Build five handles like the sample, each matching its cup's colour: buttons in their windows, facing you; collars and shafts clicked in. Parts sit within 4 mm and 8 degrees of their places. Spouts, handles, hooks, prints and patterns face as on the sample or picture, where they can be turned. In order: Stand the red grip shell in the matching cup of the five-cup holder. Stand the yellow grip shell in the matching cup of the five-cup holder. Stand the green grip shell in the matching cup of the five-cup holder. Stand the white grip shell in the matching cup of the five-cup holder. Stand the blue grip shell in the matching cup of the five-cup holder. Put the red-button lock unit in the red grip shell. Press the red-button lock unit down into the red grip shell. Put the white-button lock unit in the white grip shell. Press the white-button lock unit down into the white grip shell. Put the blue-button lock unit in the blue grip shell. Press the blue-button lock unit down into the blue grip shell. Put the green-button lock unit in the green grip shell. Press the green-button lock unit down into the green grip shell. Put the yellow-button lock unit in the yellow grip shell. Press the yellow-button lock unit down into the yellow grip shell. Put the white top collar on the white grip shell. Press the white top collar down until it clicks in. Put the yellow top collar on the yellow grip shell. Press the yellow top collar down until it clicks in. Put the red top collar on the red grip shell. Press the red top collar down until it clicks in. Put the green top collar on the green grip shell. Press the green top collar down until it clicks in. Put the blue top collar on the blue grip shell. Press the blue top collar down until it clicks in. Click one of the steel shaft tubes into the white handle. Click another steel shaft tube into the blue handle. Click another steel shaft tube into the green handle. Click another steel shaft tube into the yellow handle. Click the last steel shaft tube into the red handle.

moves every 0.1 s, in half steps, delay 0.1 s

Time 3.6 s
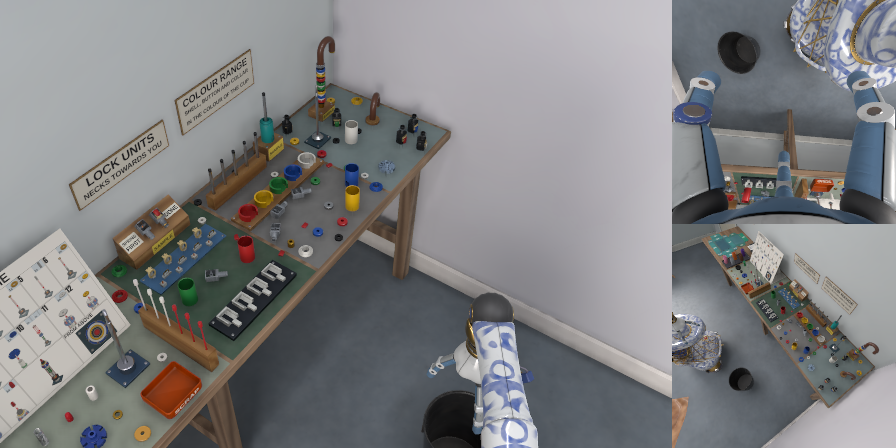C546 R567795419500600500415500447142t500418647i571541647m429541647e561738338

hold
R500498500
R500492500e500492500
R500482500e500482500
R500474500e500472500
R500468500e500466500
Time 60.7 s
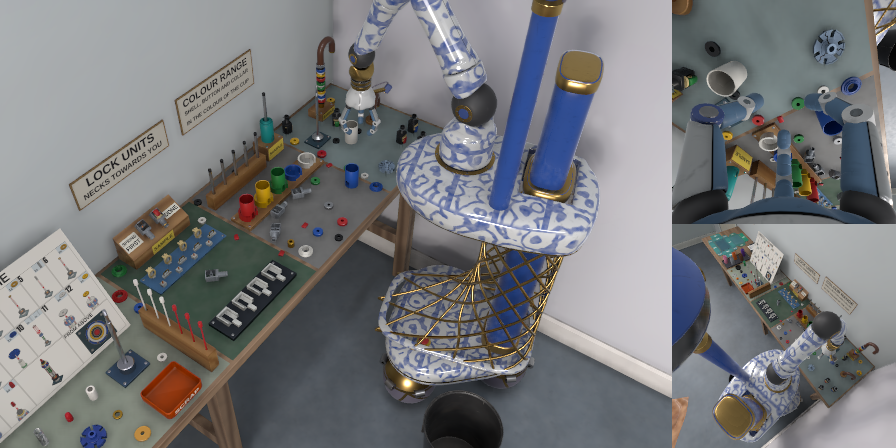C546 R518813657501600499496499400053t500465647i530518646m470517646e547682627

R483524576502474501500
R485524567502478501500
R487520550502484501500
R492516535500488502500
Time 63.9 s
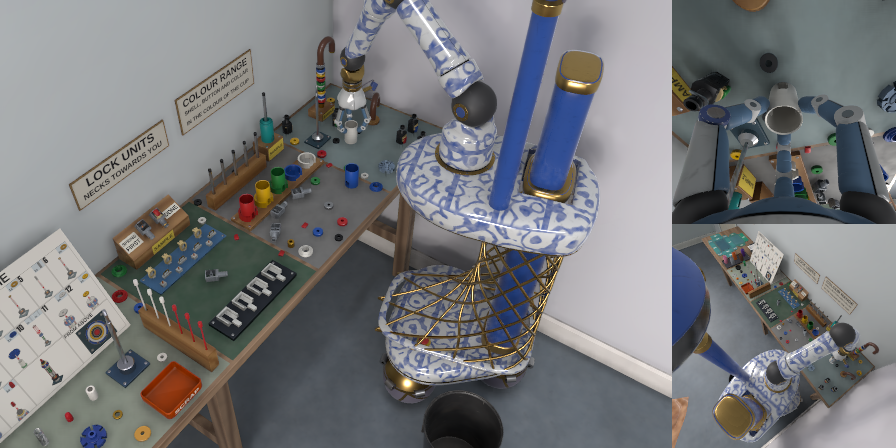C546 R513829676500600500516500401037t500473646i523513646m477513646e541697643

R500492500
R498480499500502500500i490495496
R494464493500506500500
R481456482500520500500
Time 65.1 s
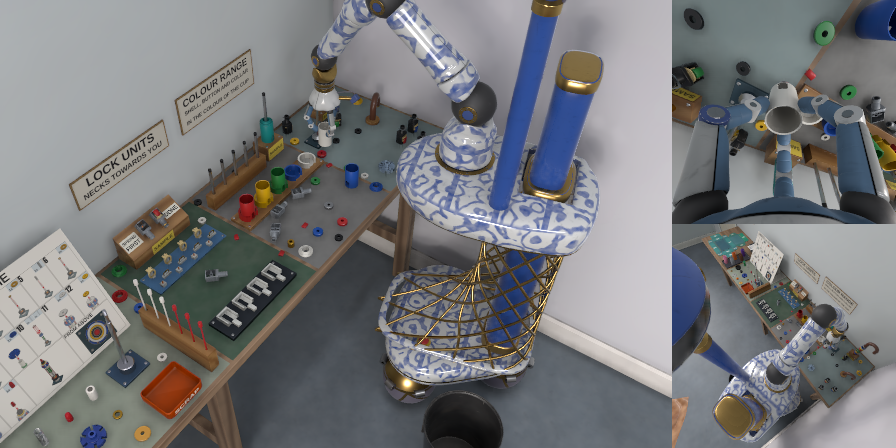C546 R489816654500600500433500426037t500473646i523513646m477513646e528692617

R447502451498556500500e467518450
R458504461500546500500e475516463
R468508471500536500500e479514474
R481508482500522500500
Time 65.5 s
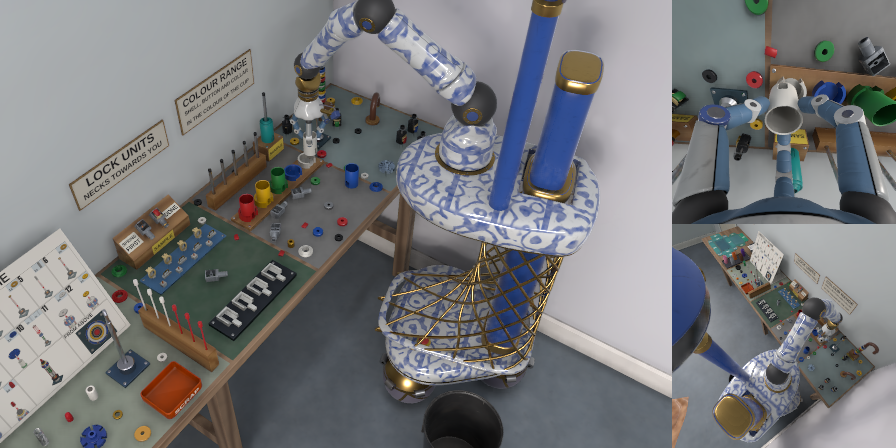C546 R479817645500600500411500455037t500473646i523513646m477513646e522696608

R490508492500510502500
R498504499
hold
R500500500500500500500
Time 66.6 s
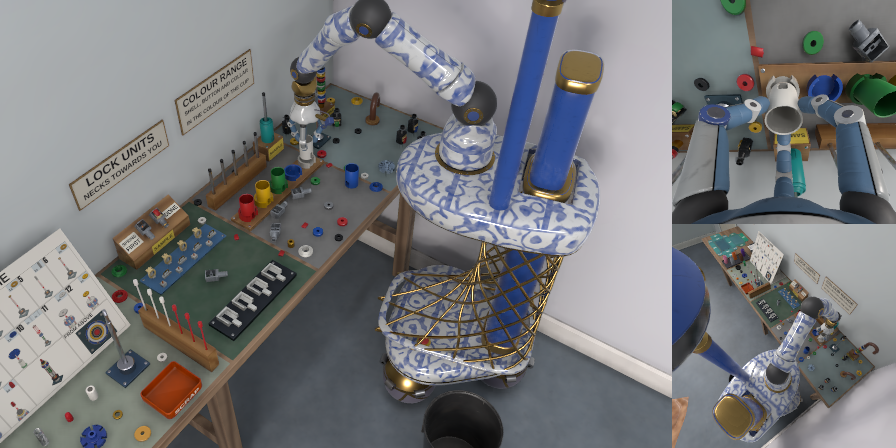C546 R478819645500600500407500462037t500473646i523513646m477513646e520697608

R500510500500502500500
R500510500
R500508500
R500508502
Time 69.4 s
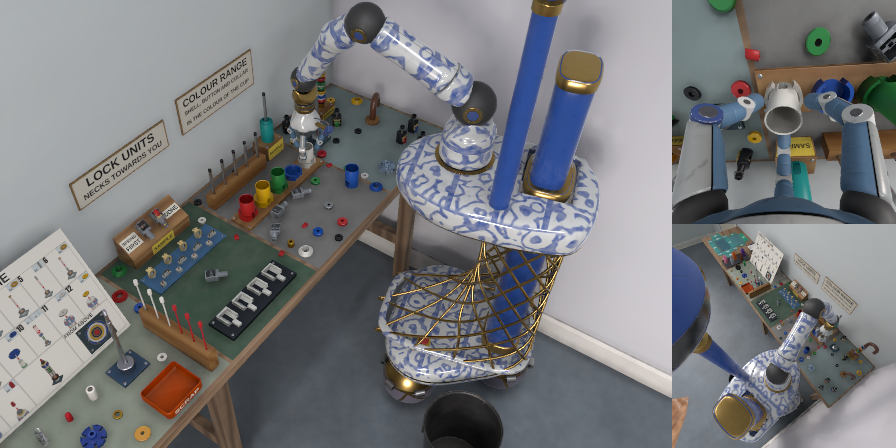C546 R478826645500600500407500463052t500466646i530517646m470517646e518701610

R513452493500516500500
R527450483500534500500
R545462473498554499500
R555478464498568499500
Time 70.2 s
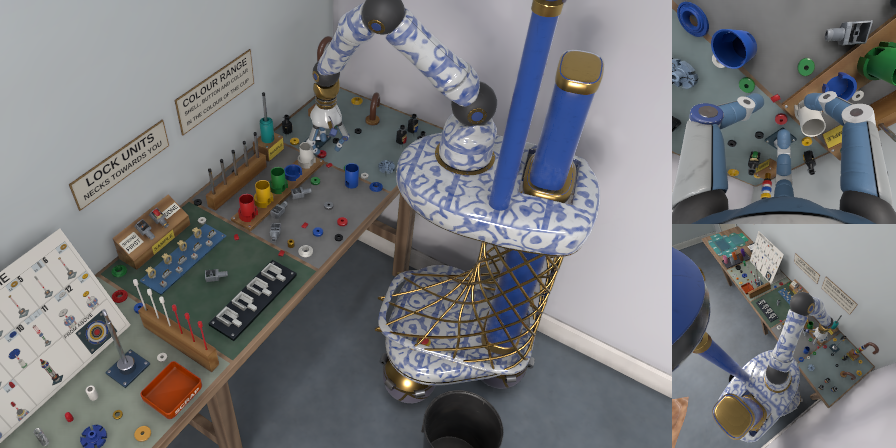C546 R495815634499600500407499536053t500466646i530517646m470517646e527688597

R560504465500572498500
R558508466500570500500
R550512467500562500500
R539516474498550499500
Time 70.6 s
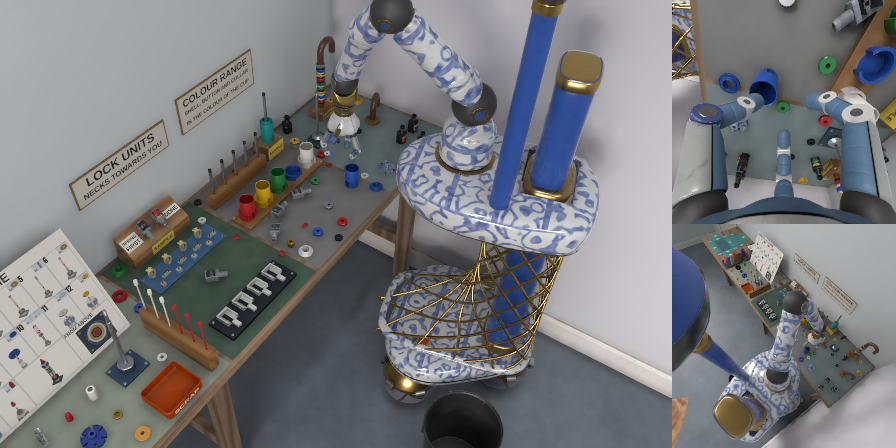C546 R507816626499600501438499578053t500466646i530517646m470517646e531684591

R529520483498536499500
R518520489500522500500e491510498
R509514496
R502506500
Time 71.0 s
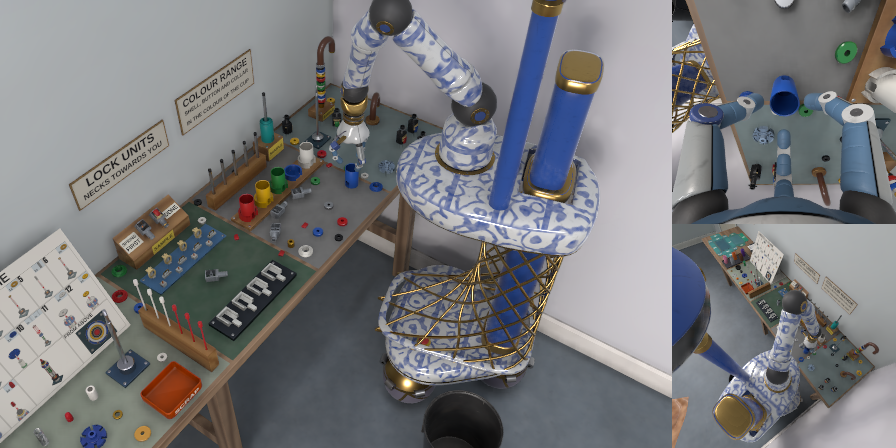C546 R513820623500600500458500591053t500466646i530517646m470517646e531684590

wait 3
R500500500
hold
hold
R499512502
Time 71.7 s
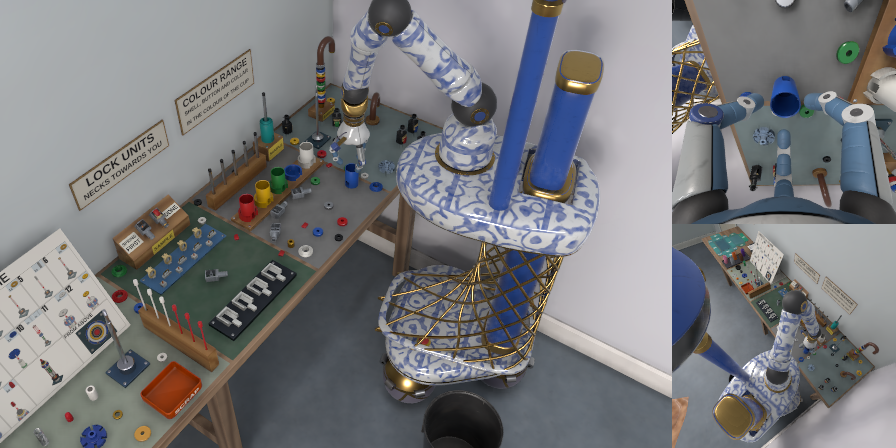C546 R513820623500600500458500591053t500466646i530517646m470517646e530685590

R499524502500502500500
R499530502
R498530500
R500526500
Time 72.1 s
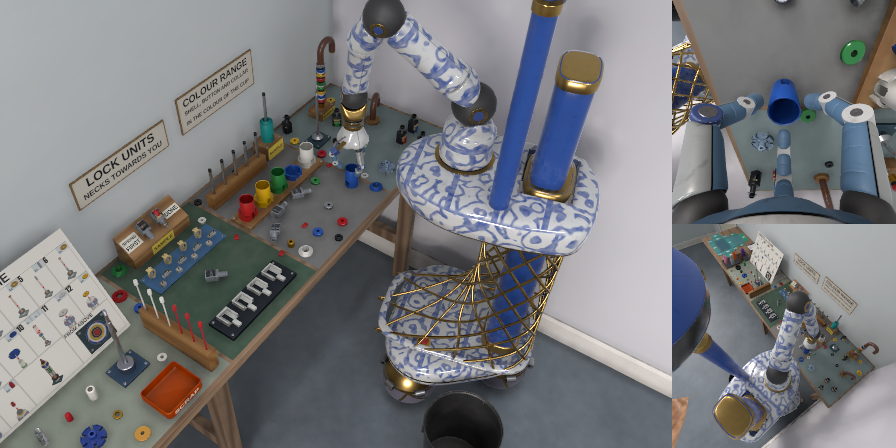C546 R512826623500600500459500591053t500466646i530517646m470517646e526689594

R500518500
R500508500
R500502500
hold
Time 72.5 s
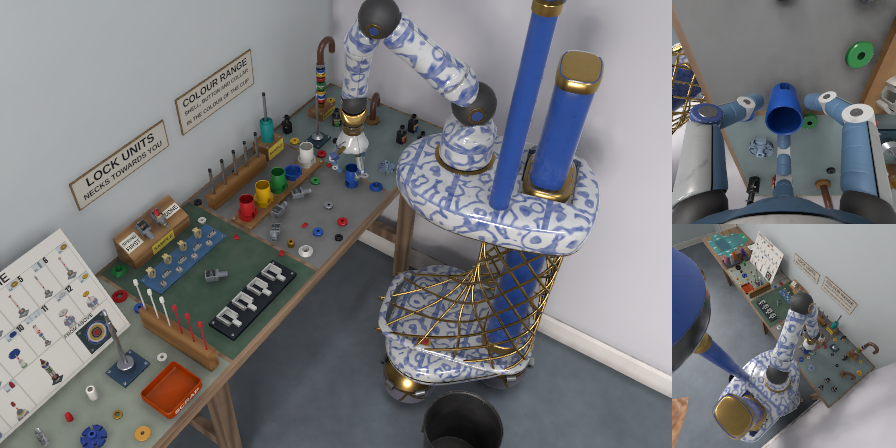C546 R512829623500600500458500591053t500466646i530517646m470517646e525690596

hold
hold
Rt500504500i496498500m504498500
Ri492495500
Rt500504500i496498500
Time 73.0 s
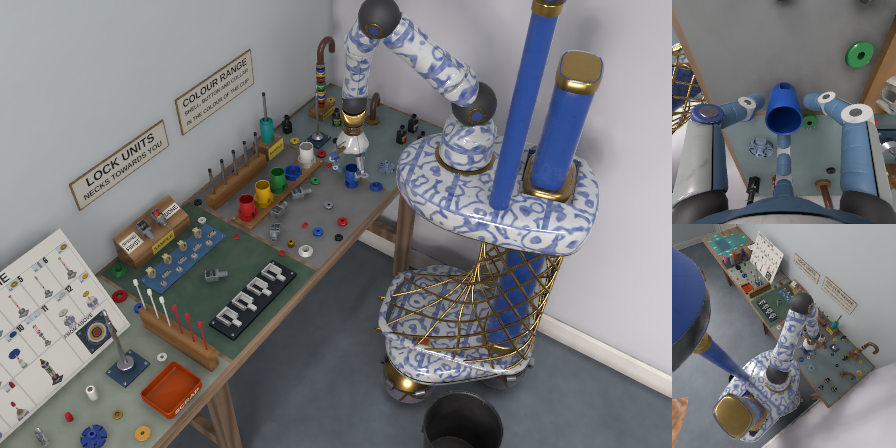C546 R512829623500600500459500591049t500468646i528516646m472516646e525690596

Rt500504500i496498500m503498500
Rt500504500i497498500m503498500
Rt500504500m503498500
Rt500501499i498499499
Rt500504499i494497498m506497498
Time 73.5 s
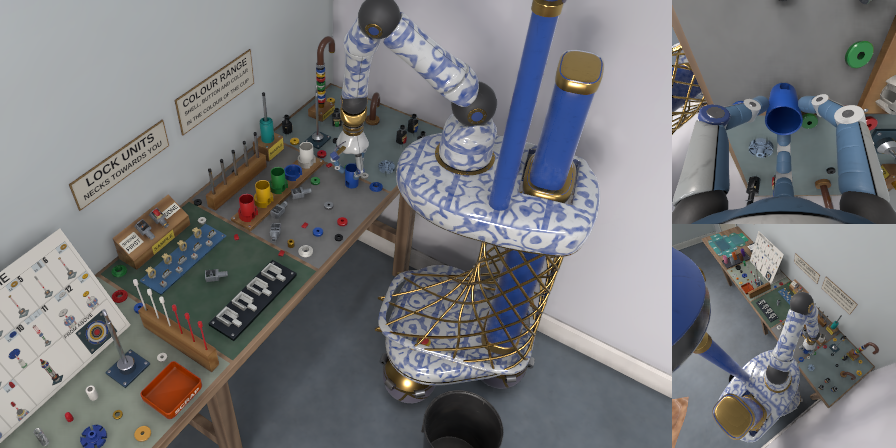C546 R512829623500600500459500591039t500473646i523514647m475514646e525690596

Rt500507497i490494496m510494496
Ri490494496
R500498500
R500494500
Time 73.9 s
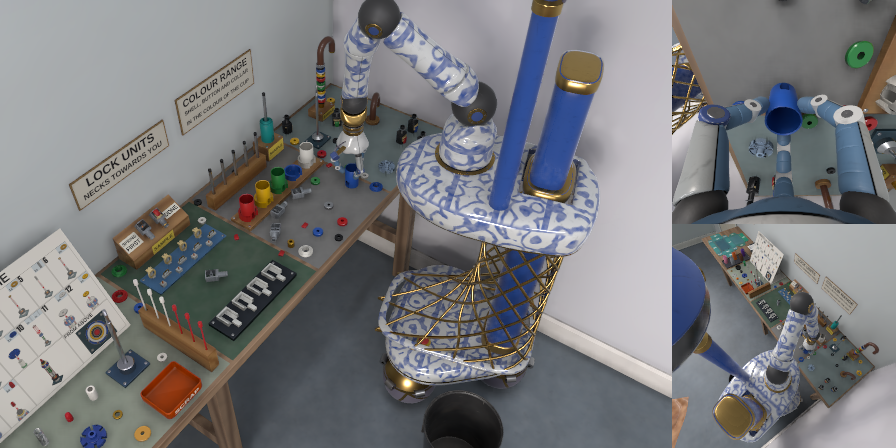C546 R512829623500600500459500591037t500473646i522513646m476513646e525690596

R498480500500498500500
R494464501500492498500
R480456503500478498500
R458460506500458500500
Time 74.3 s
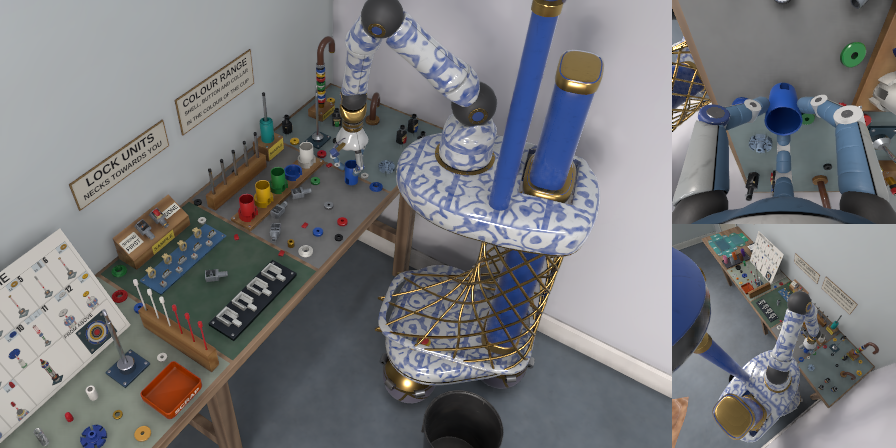C546 R511823623500600500454500589037t500473646i522513646m476513646e528687591

R445468509500442500500
R436478509500434500500
R434486510500430500500
R432492510500430500500e483516506
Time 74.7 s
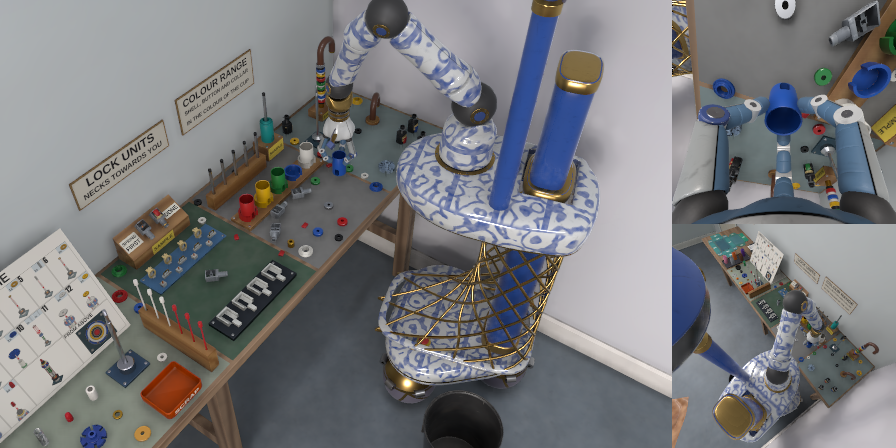C546 R501818625500600500425500566037t500473646i522513646m476513646e528687590

R432494510500430500500e481518509
R434496510500430502500e481518517
R435498512500432502500
R434498510500432500500
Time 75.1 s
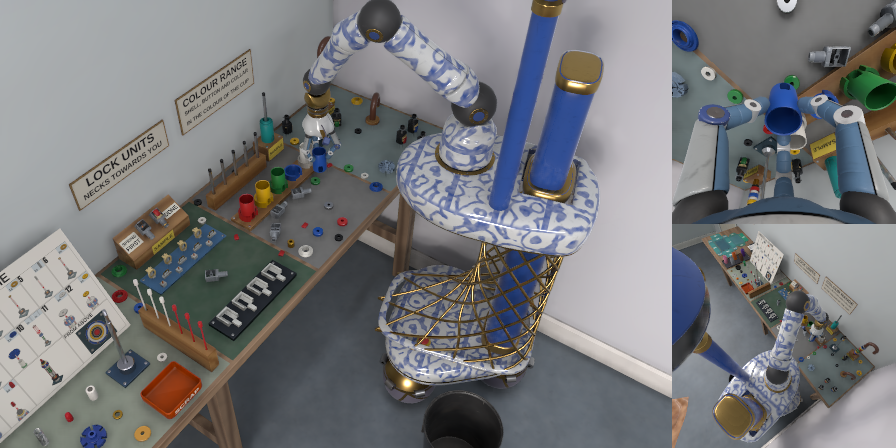C546 R485816628500600500401500512037t500473646i522513646m476513646e523692594

R438500509500434500500
R445502509500440502500
R455504509500452502500
R466508506500464502500
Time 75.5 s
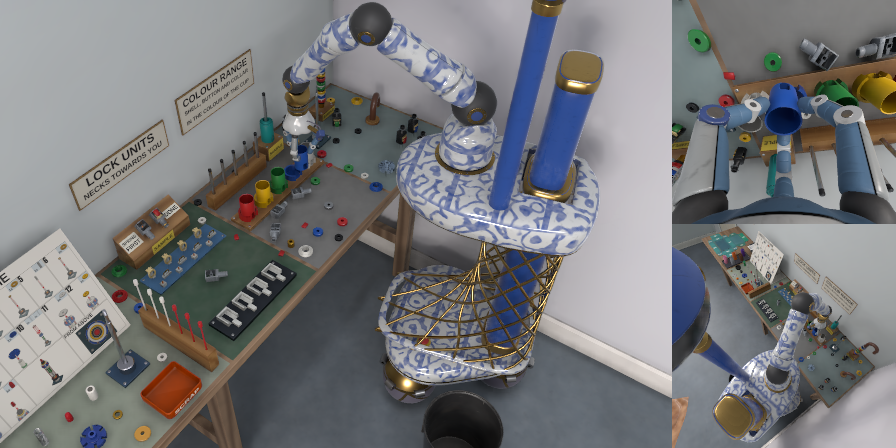C546 R473816630501600500405501469037t500473646i522513646m476513646e520696598

R478508503499478502500
R490506500498490500500
R496504501500496500500
hold
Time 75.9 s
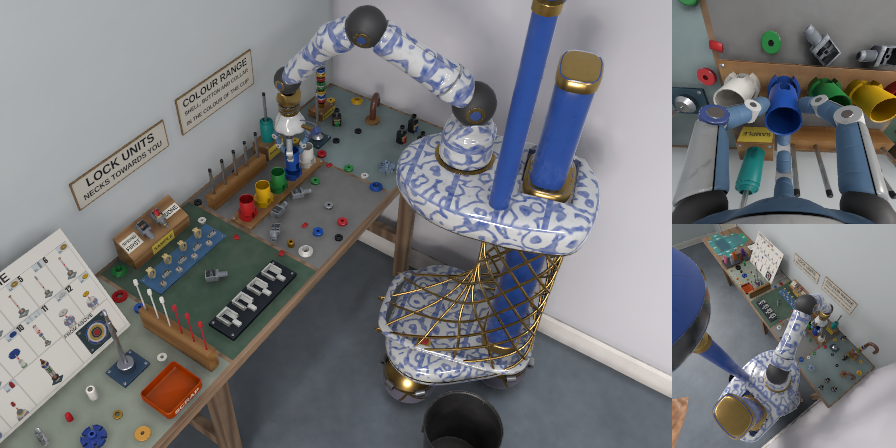C546 R468818631501600500412500452037t500473646i522513646m476513646e518699600

hold
hold
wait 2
R502500500500496502500
R501504498500490502500
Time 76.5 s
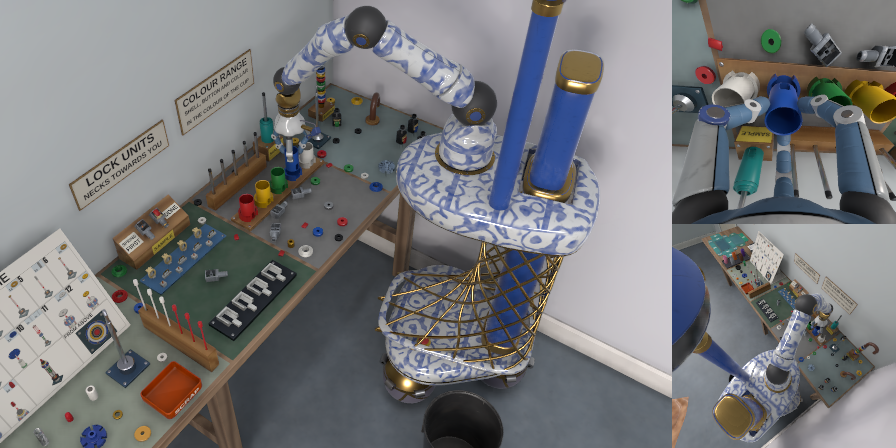C546 R468818631500600500413500451037t500473646i522513646m476513646e518699601

R501506498500490500500
R502508500500494500500
R502508500
R500508500i492494496m510496496
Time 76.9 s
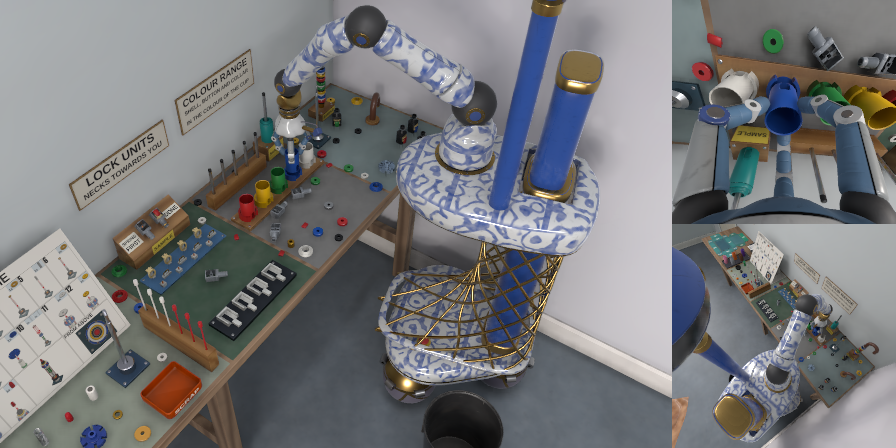C546 R468820630500600500416500446037t500473646i522513646m476513646e518699601

R500510500
R500510500
R500508500
R500508500
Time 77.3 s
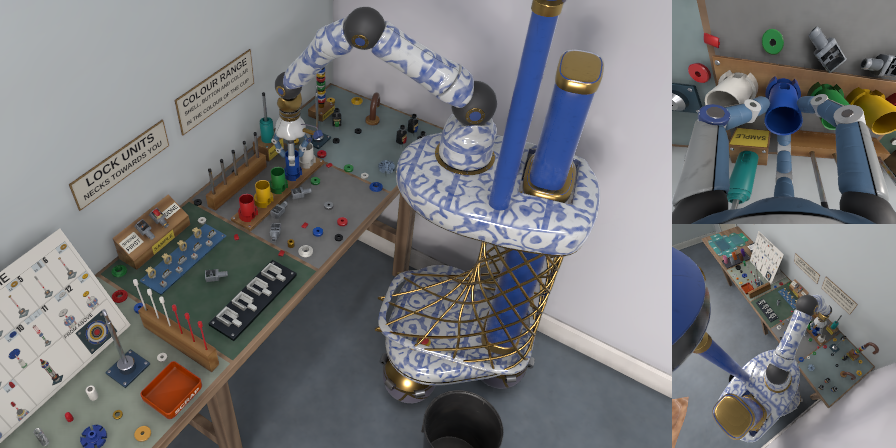C546 R468822630499600500416500446037t500473646i523512646m477513646e517700601

R500510500
R500510500
R500508500
R500508502m508495497
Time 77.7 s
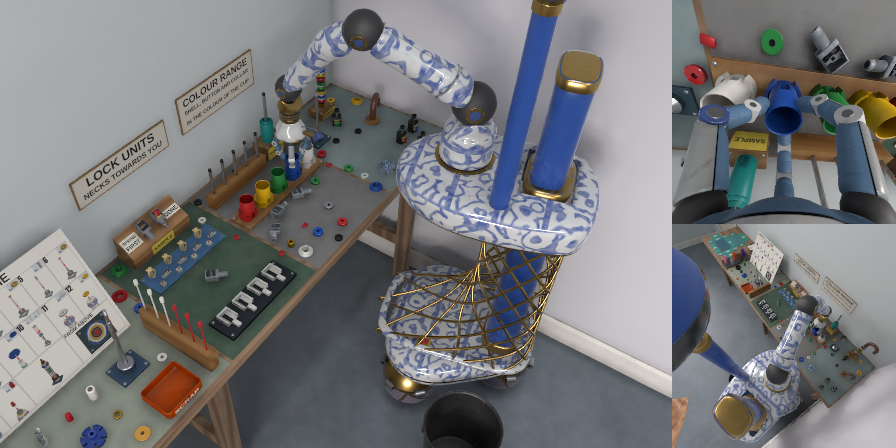C546 R468824630499600500416500446037t500473646i523512646m477513646e516702602

R500508502
R500510500
hold
R502502500
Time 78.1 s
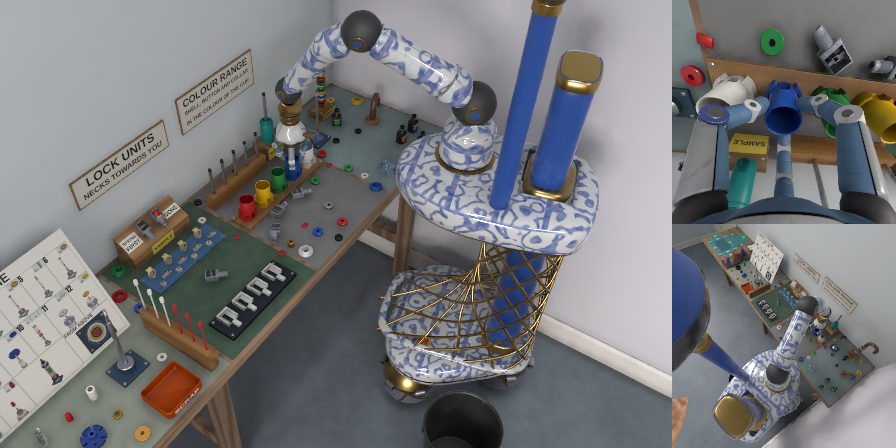C546 R468826630499600500416500446037t500473646i523512646m477513646e515703602

hold
R500500500
hold
Rt500503499i495498498m504497498
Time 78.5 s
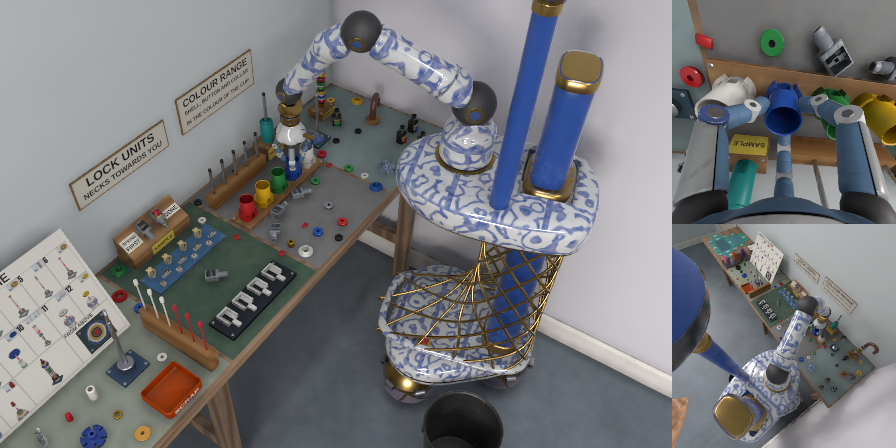C546 R468826630499600500416500446037t500473646i523512646m477513646e515703602

Rt500501500i499500500m501500500
Rt500499500i501500500m499501500
Rt500498500i502500500m499501500
Rt500498500i502501500m498501500
Rt500497500i502501500m498501500
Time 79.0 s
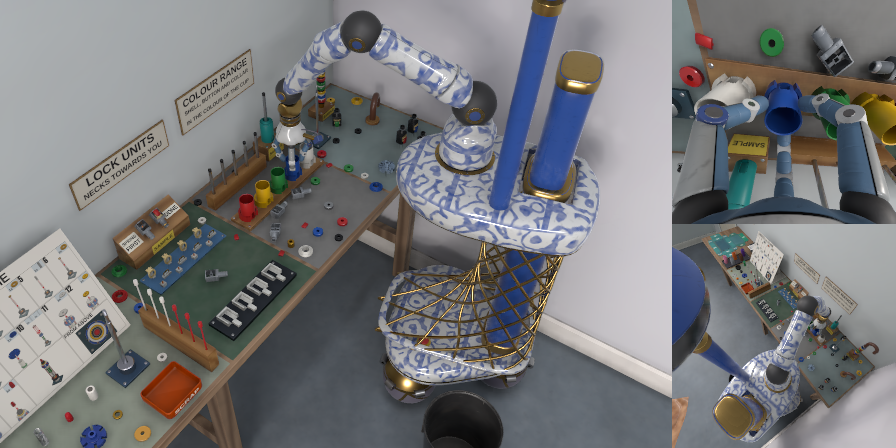C546 R468826630499600500416500446041t500471646i524513646m475514646e515703602

Ri503502500m497502500
Rt500498500i503502500
Rt500498500i503502500m498501500
Ri502502501m498501501
R500496500
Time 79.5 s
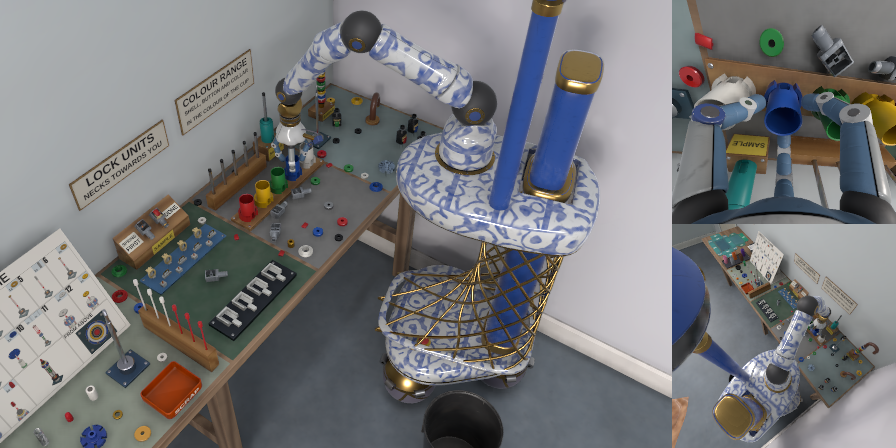C546 R468826630499600500416500446048t500468646i528515646m472516646e515703602

R500488500
R507474502500502500500t500499501e510484491
R519454510e523468492
R542450521500504500500e533456502
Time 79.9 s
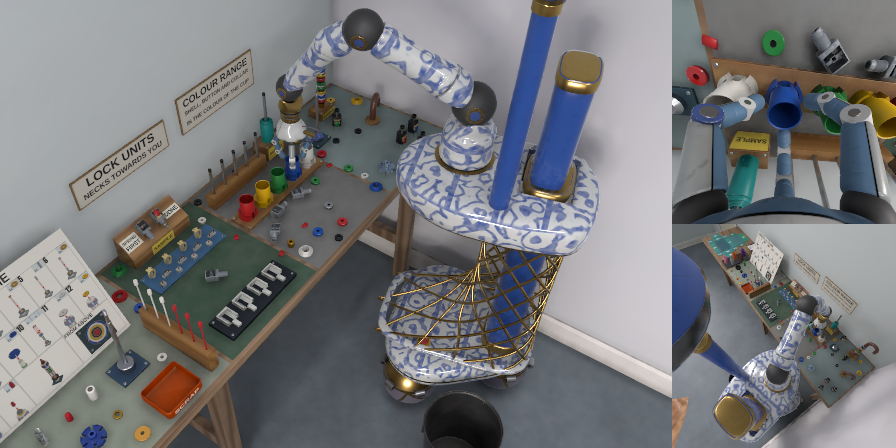C546 R469822631499600500415500447051t500466647i529517647m471517647e516701602

R570464537500510500500
R587480547500512498500
R592488548500512498500
R594492547500512498500
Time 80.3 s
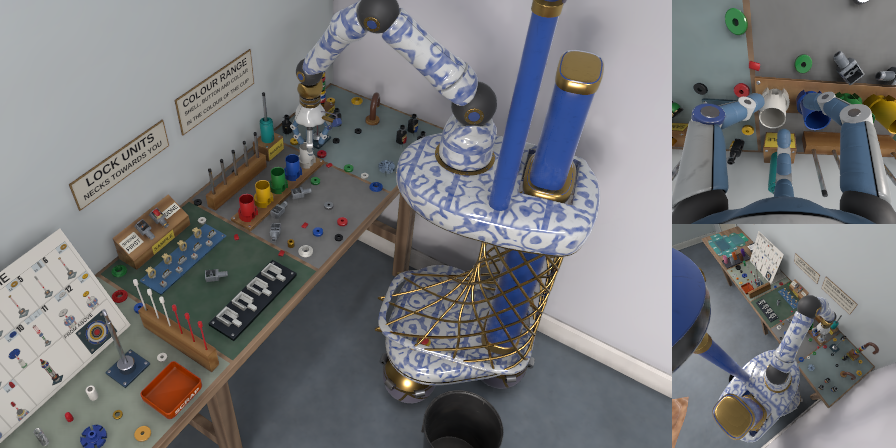C546 R484815639499600500412499453051t500466647i529517647m471517647e525692605

R596496549500512498500
R594498549500510498500
R594500547500510498500
R594500547500512498500
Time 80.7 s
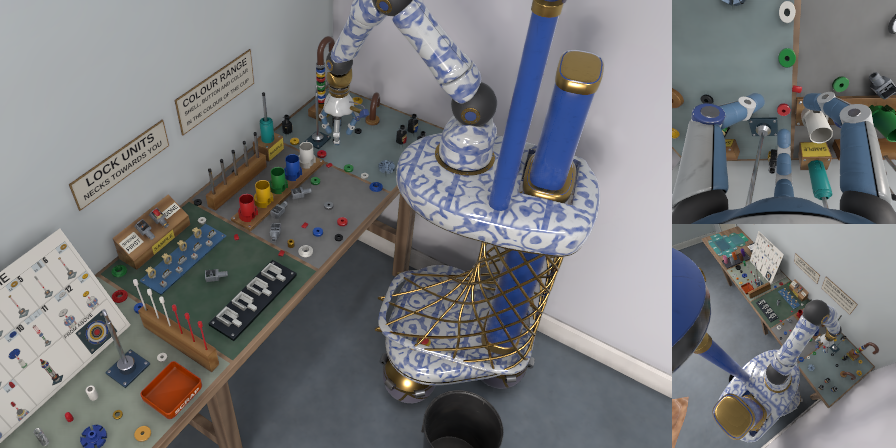C546 R505814649499600500408499460051t500466647i529517647m471517647e534685613

R594500549502512500500
R594500549502512500500
R596500547500512498500e533492535
R594502547500512498500
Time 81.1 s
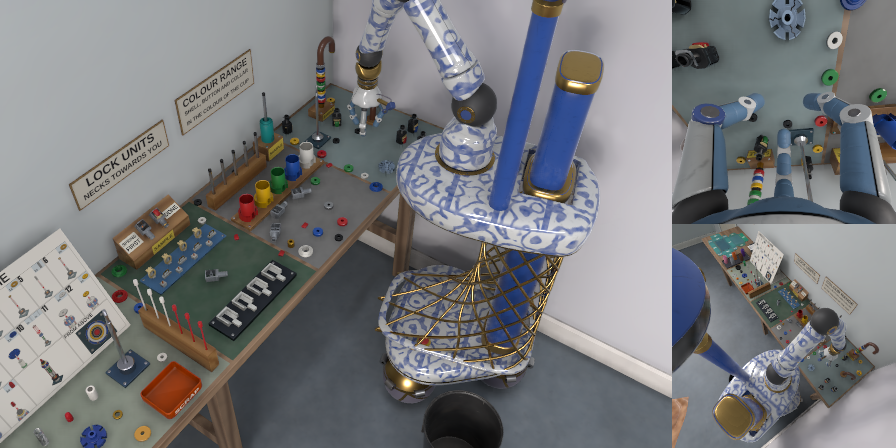C546 R528815660499600500405499470051t500466647i529517647m471517647e545681623

R592506548501512498500
R589512544500510498500
R580516541500510498500
R564518534501508498500
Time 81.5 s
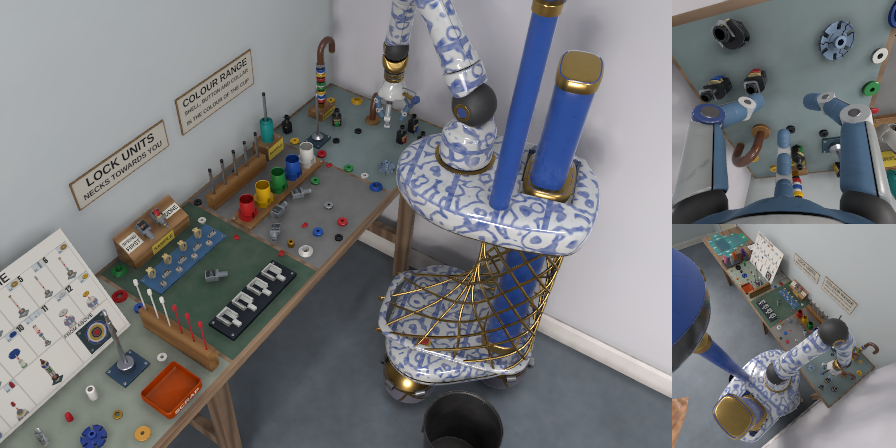C546 R546816669500600499403500477051t500466647i529517647m471517647e551681631

R542522523502506500500
R524522513
R510514506
R502506500
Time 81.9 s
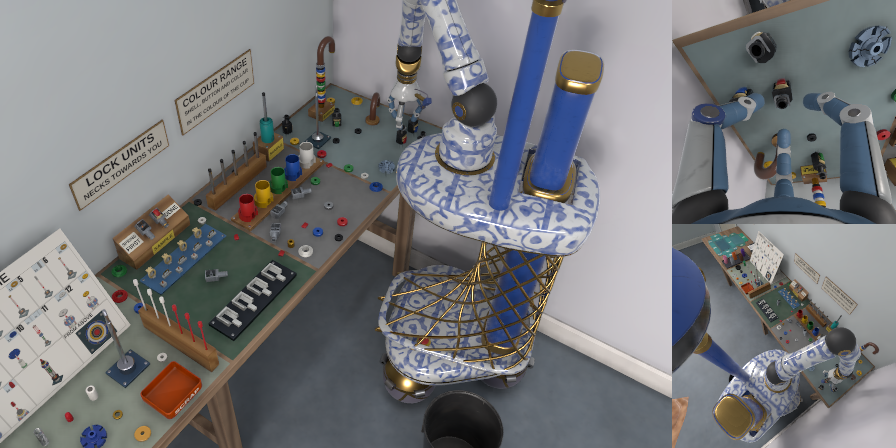C546 R554821673500600500402500480051t500466647i529517647m471517647e556684639

hold
hold
hold
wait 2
R499512504t500506500i495497500m505497500
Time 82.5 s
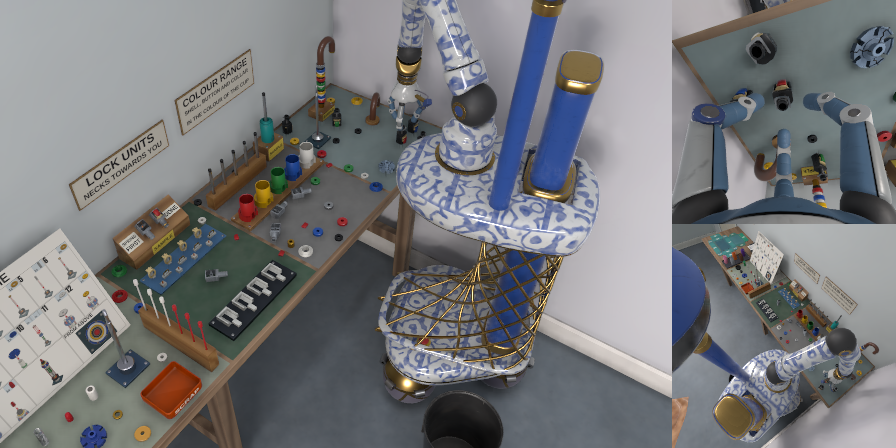C546 R554821673500600500402500480051t500466647i529517647m471517647e556685639

R499526504500498500500
R499534502t500506500i495497500m505497500
R500534500t500503499i497498499m503498499
R500528500t500506498i492496497m508496497
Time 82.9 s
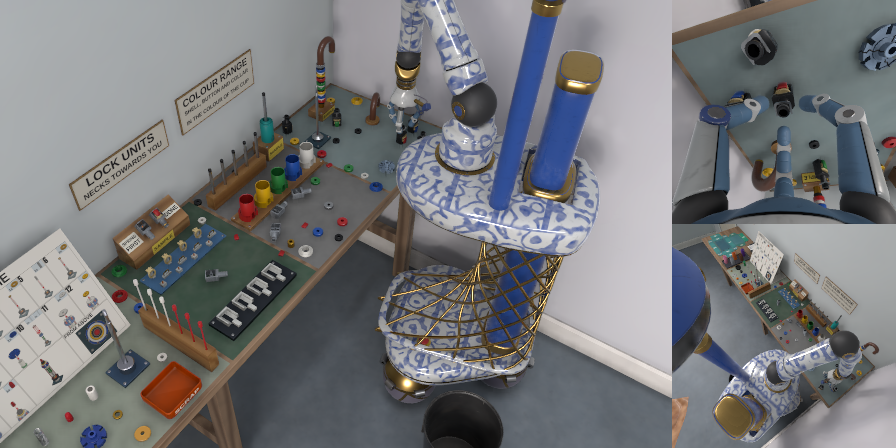C546 R554827674500600500402500479039t500473647i524514647m476514647e555688643

R500520500500500500500t500501500i499500500m501499500
R500510500
hold
hold
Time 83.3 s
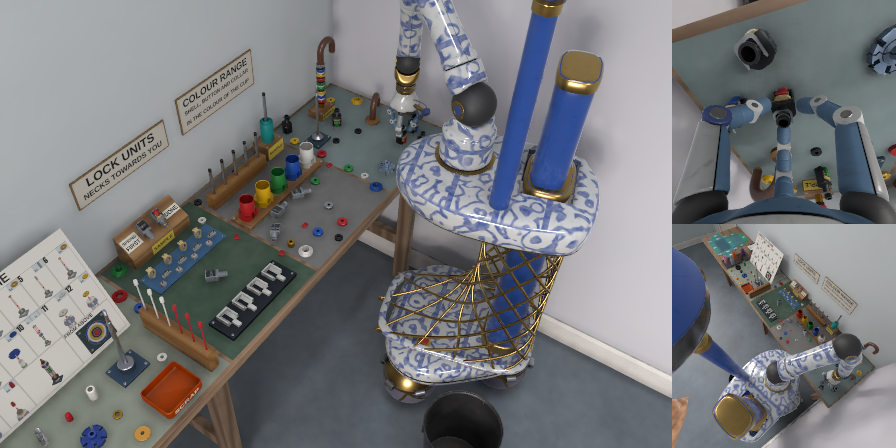C546 R554831674500600500402500479035t500474647i522513646m478512646e555691647

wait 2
Rt500506500i495497500m505498500
Rt500511500i490494500m510495500
Rt500509500i492495500m508496500
Rt500504499i495497498m506497498
Rt500507497i491495495m509494495
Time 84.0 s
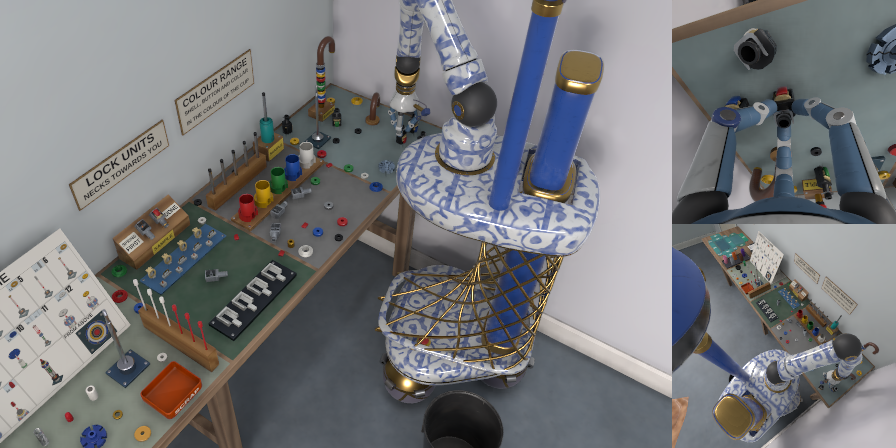C546 R554831674500600500402500479020t500483647i516509647m484509647e555691647

Rt500509496i488493494m512493494
R500498500t500506497i493496496m507495496
R500494500t500506497i494497497m506496497
R500480498t500507497
